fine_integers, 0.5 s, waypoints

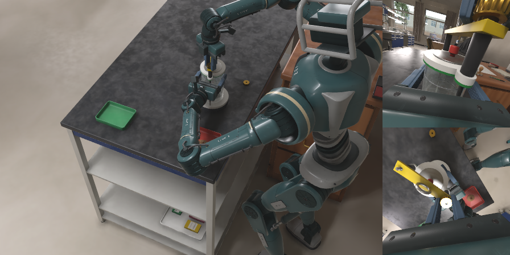R 458 104 251, 0 0 -100, -99 12 0, 25. L 490 52 149, 32 -95 2, -95 -32 0, 89. Base. Camera -423 1081 1415, 47 -46 -76, -72 -69 -3
45816,10421,25074,20789,-23545,72,2455,49013,5228,14862,14321,-10237,14543,8897,0,0,0

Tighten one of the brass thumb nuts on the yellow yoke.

45717,10398,25074,20424,-23770,-10,3638,49030,5208,14770,14375,-10251,14516,8000,-6,-7,-1
